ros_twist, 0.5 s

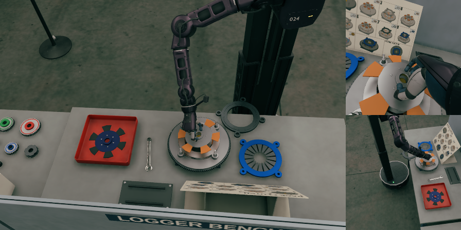R 333 -448 959, 22 38 -90, 87 -50 0, 23, tips 14 16 92, 13 65 92, 5 38 53, -9 36 47, -18 35 43. Base. Camera 1072 -592 2170, -58 3 -81, 16 98 -7

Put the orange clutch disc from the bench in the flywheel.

twist: {linear: {x: -0.001, y: 0.000, z: -0.025}, angular: {x: 0.00, y: 0.00, z: 0.00}}
gripper: {position: 0.008}
thumb: {thumb_x: 0.000, thumb_y: 0.000, thumb_z: 0.000}
index: {index_x: 0.000, index_y: 0.000, index_z: 0.000}
middle: {middle_x: 0.000, middle_y: 0.000, middle_z: 0.000}
ring: {ring_x: 0.000, ring_y: 0.000, ring_z: 0.000}
little: {little_x: 0.000, little_y: 0.000, little_z: 0.000}
cmd_vel: {linear: {x: 0.000, y: 0.000}, angular: {z: 0.000}}
